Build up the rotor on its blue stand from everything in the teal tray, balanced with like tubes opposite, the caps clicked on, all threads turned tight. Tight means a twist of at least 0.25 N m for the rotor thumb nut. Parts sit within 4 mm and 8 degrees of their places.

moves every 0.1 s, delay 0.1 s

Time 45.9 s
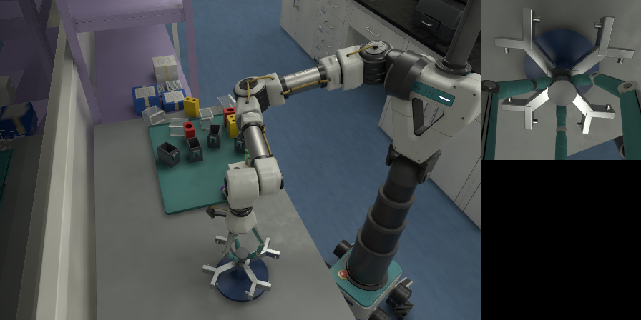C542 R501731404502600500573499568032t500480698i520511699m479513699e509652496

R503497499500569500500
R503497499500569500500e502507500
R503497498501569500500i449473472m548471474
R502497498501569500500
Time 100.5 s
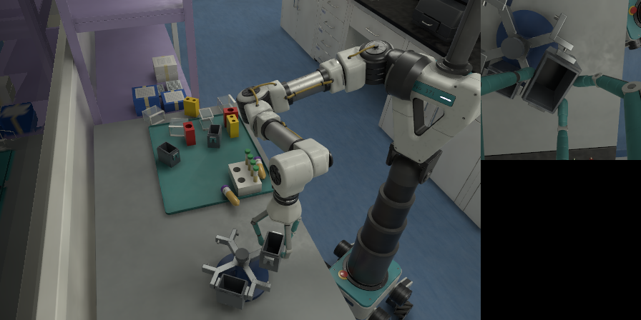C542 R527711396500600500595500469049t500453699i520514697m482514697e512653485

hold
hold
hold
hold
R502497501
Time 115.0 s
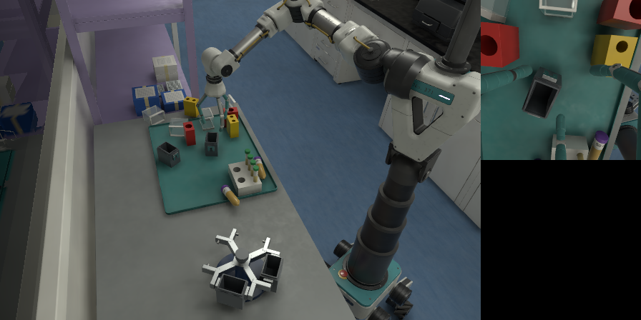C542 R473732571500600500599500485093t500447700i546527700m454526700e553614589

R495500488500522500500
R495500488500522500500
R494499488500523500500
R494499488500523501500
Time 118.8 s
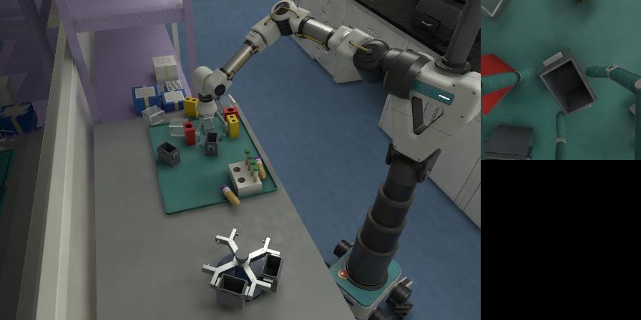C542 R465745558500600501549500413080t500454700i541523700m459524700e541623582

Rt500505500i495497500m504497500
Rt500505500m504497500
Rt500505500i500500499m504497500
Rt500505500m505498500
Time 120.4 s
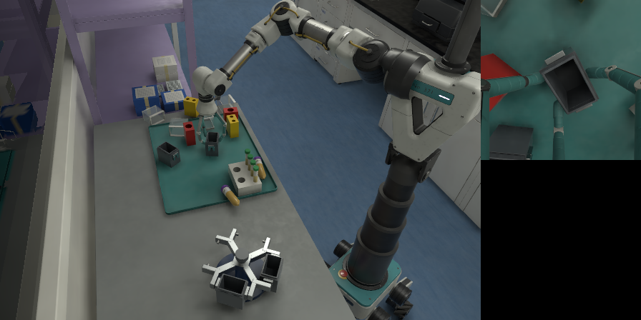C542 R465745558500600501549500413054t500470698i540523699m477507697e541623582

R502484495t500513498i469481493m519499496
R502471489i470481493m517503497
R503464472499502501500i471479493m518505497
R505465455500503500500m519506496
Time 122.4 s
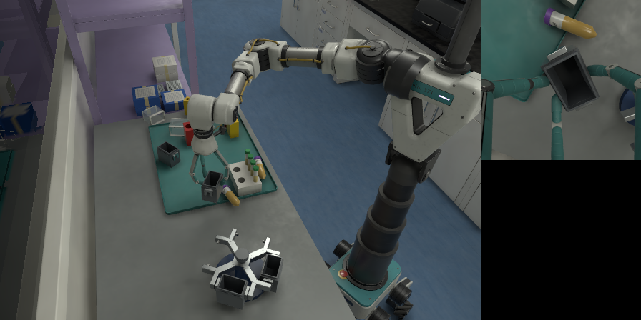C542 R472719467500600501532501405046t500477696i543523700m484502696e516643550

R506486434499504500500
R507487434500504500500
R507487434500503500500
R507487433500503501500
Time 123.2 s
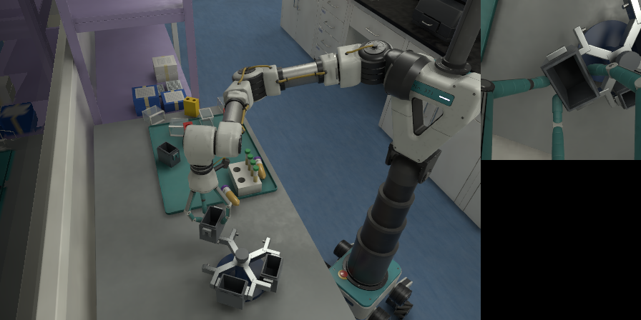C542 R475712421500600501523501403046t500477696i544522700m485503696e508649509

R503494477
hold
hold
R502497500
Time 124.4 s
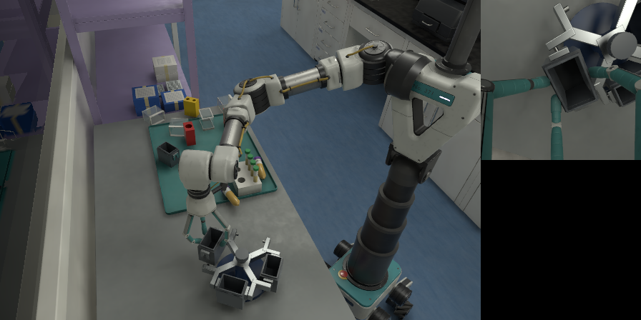C542 R475725412504600500522499402045t500478696i542525700m484501696e509653497

R502529500
R502523501
R502514500i470479493m516504496
Ri467482492m515502496
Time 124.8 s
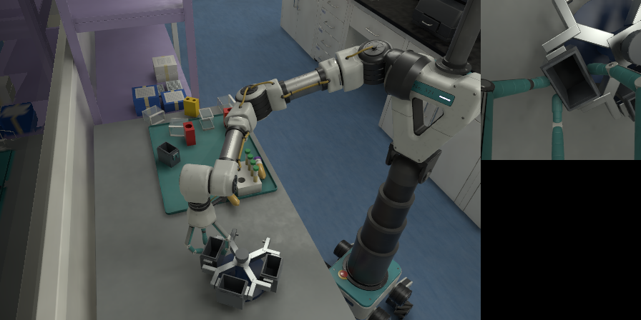C542 R475736412504600499522498402045t500478696i545521700m485502696e511658496

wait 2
R502499501t500506499i475486496m510500498
Rt500502499i491495499m504501499
Rt500499500i501500500m499500500
R502499500t500499500i501500500m499501500
Rt500498500i501500500m498501500
Rt500497500i501501500m498502500
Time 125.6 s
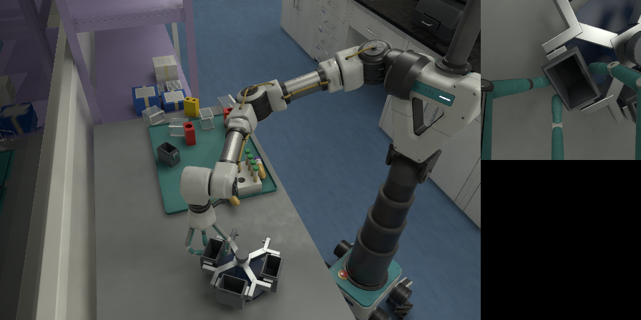C542 R475737412504600499522498402049t500476696i547523700m484502696e511659496

Rt500491501i504503500m493506501
Rt500479502i508507499m482515502
Rt500472503i511510500m476519503
Rt500482502i507507499m480515502
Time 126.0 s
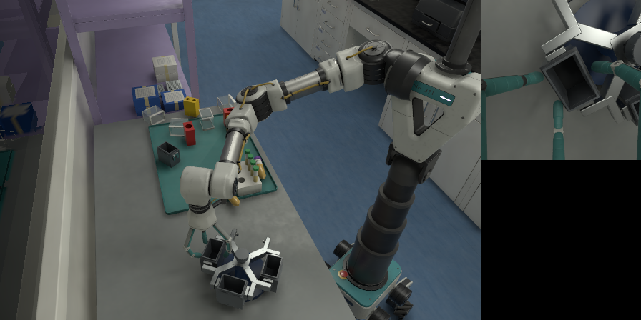C542 R475737412504600499522498402074t500460698i553527700m471513698e511659496

Rt500494501i502503500m489509501
Ri498500499
Ri497499500
Ri496498500
Ri496498500
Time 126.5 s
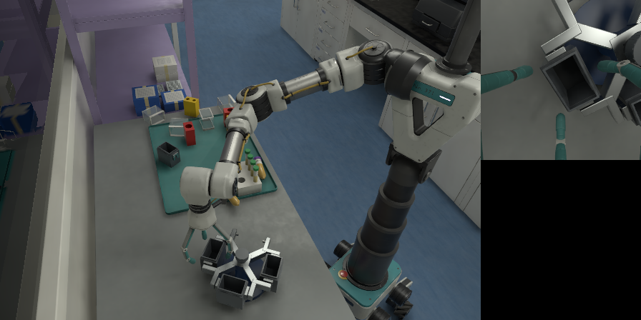C542 R475737412504600499522498402098t500448699i555532699m456525699e511659496

Ri496498500
Ri496498500
Ri496498500
R502497500i496497500
R502487500i496497500
R502476500i496498500
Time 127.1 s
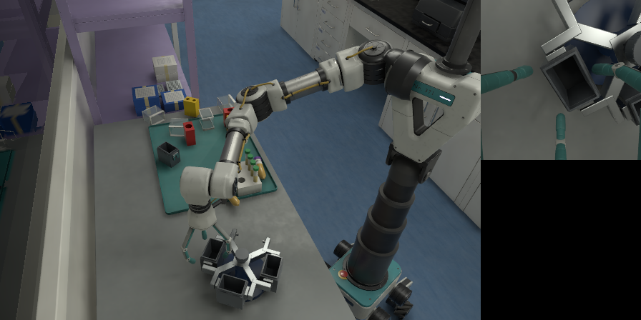C542 R475737412504600499522498402092t500448699i548528699m456525699e511659496

R501470500
R502473500i498499500
R502481500
hold
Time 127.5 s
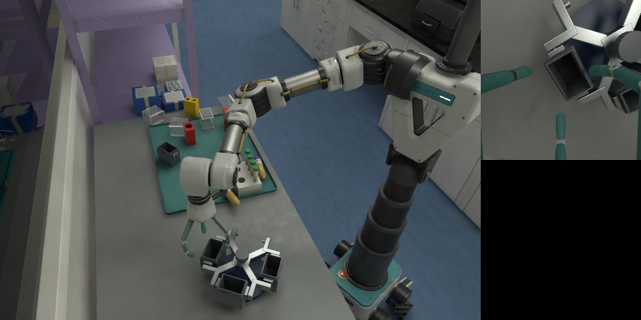C542 R475728412504600499522498402090t500448699i545526699m456525699e510656497

hold
hold
hold
B499497500
B494487500
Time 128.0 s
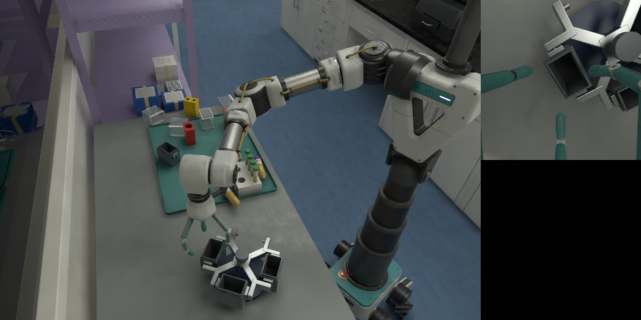C542 R475727412504600499522498402090t500448699i545526699m456525699e510655497

B488473500
R499499504500500500500 B483459500
B479449500
B477445501
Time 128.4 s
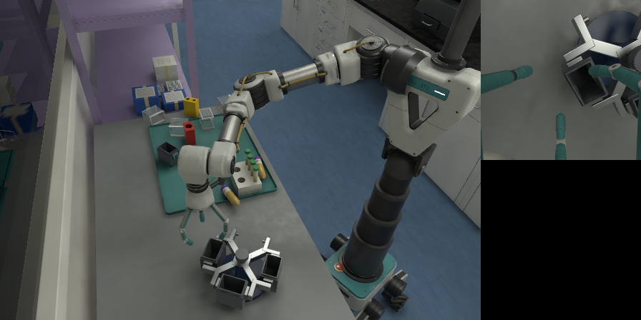C542 R472727424504600500522499402090t500448699i545526699m456525699e507655507

R498500504 B477446501
B478451500
B482459500
B487471500
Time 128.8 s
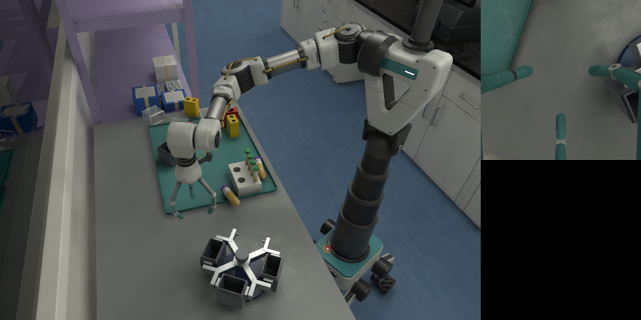C542 R462728449505600499522498402090t500448699i545526699m456525699e499655530

B493485500
hold
hold
hold
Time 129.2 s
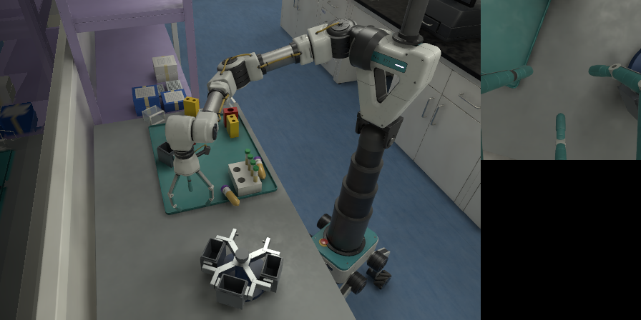C542 R461727454504600499522498402090t500448699i545526699m456525699e496655537

hold
hold
hold
hold
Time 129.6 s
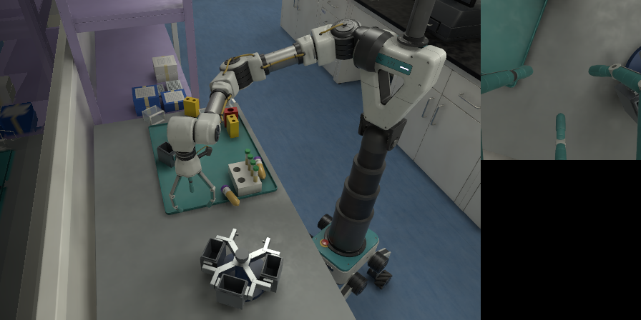C542 R461727453504600500522499402090t500448699i545526699m456525699e496655537

hold
hold
R501498501500501500500
R499499508500505500500t500498500i502501500m498501500
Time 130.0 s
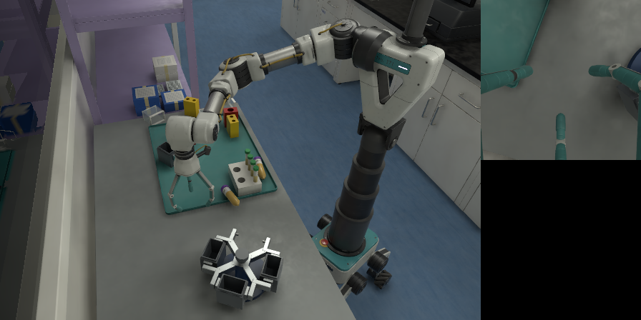C542 R461727454504600500522499402090t500448699i545526699m456525699e496655538

R495500517500510500500
R492501527500516501500
R489501533501520501500m499501500
R488500535501522500500
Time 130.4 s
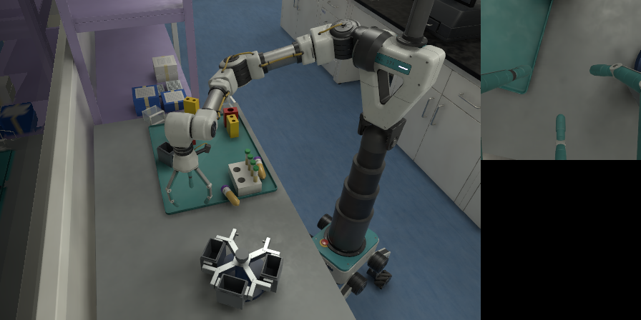C542 R458728460504600499509499400093t500447699i546527699m454526699e496656542

R488500536500523500500
R488501536500523500500
R488501537500523500500
R488501536501522500500
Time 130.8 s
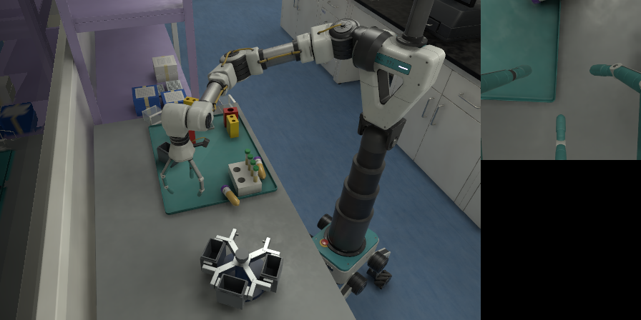C542 R453728472503600499482499402094t500447699i546527699m454527699e496656553

R488501536501522500500
R488500535501522501500
R488501536501523501500e503495526
R488501537501523500500
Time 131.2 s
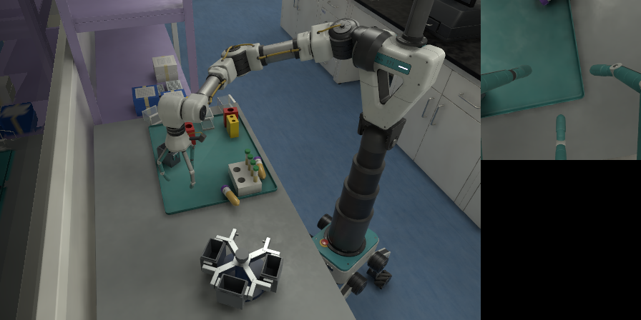C542 R449729485503600499456500410094t500447699i546527699m454527699e496656563

R488501537500523500500
R488501536500523500500
R488501536500522501500
R488500536501522501500
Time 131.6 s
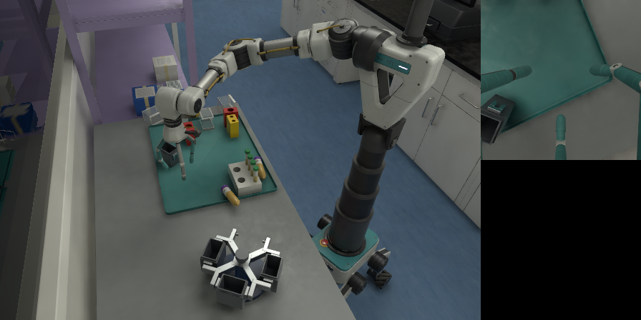C542 R444730497502600498433500426094t500447699i546527699m454527699e498654572

R488501536501522500500
R488501536501523500500
R488501536500523500500
R488501536500523501500
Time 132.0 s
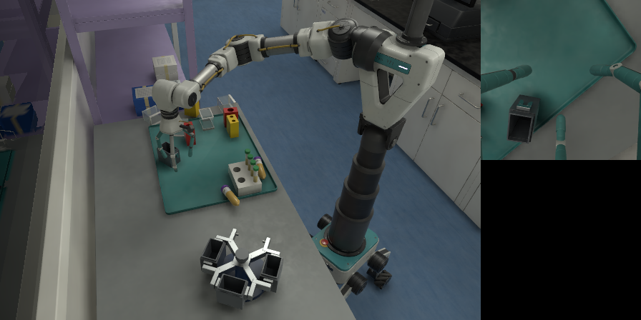C542 R439731510501600499415501447094t500447699i546527699m454527699e499653579

R488501537501523501500
R488500536501523501500
R488500535501522500500
R488501536501522500500
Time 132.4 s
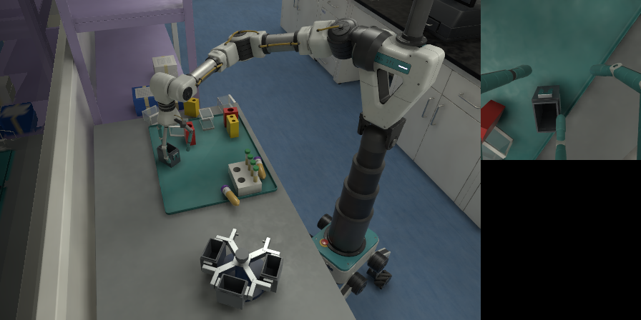C542 R434732523500600499404500472094t500447699i546527699m454527699e501651585

R488500536500522500500
R488501536500523501500e503494511
R489500535501522501500e503495509
R491500528501518501500e501496505
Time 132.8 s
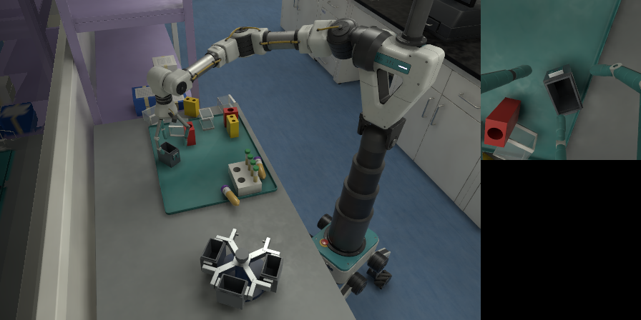C542 R429733535500600499400500499094t500447699i546527699m454527699e503650590

R494500521501513500500
R497499512500508500500
hold
hold
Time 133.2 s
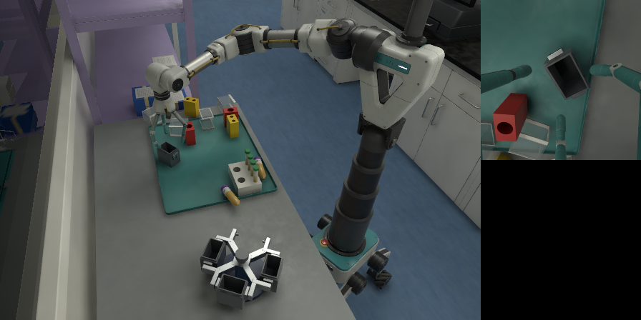C542 R426733542500600500401500514094t500447699i546527699m454527699e504648592

hold
R502512500
R501525500500499501500
R501533500
R501529499
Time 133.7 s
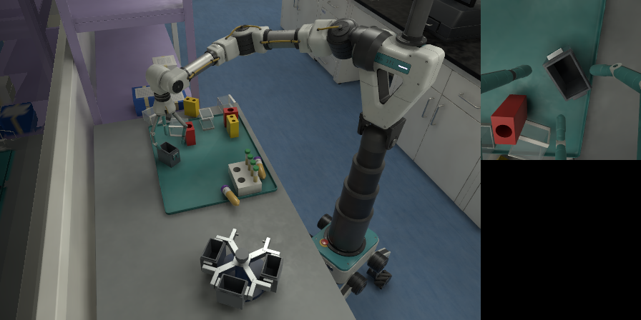C542 R426737542500600500401500515094t500447699i546527699m454527699e504649592

R501518500
hold
hold
Rt500503500i497499500m503498500
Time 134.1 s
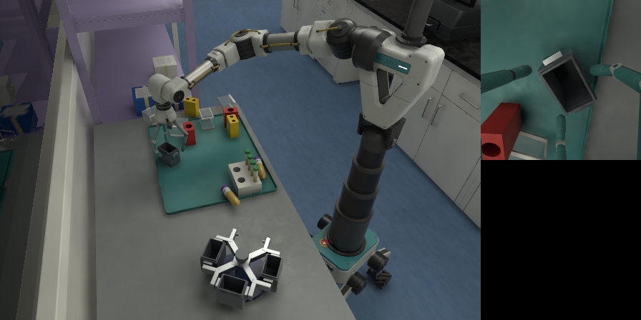C542 R426745542500600500401500514094t500447699i546527699m454527699e504652590

Rt500505500i495498500m505497500
Rt500505500
Rt500505500i496497500m504497500
Rt500505500i496497500m504498500
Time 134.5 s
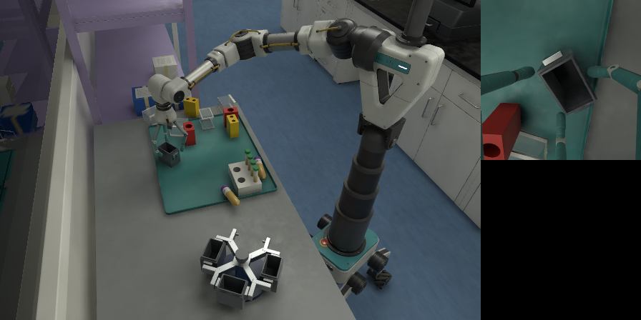C542 R426745542499600500401499514084t500452699i542525699m458524699e504652590

Rt500505500i496497500m504498500
Rt500505500i496497500m504498500
Rt500505500i496498500m504498500
Rt500505500i500501500m504498500
